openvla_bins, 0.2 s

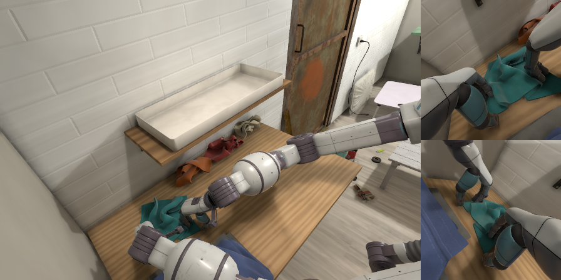R -58 336 926, 6 78 62, -93 -18 33, 44, tips 21 26 153, 30 91 155, 6 90 154. L -209 399 872, 9 77 63, 62 46 -64, 44, tips 21 -26 153, 30 -91 155, 6 -90 155. Base. Camera 844, -11 -78 -61

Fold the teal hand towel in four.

129 128 128 128 129 127 96 128 130 128 128 128 128 128 128 129 128 128 128 128 128 128 94 127 127 128 128 130 128 128 129 128 128 128 128
